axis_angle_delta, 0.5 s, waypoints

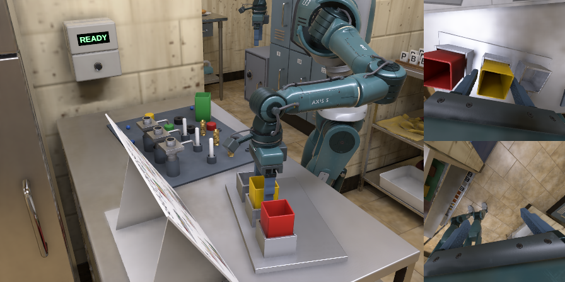R 332 -380 1088, 0 0 -100, 0 -100 0, 110. L 174 682 976, 0 1 -100, 38 -92 -1, 70. Base. Camera 102 1427 1475, 22 -87 -45, -97 -24 -2

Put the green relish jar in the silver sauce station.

left position: 1.0 -1.9 5.2; rotation: 0.04 -0.28 -0.96 0.2; gripper: 7.8
base: 0.0 0.0 0.0
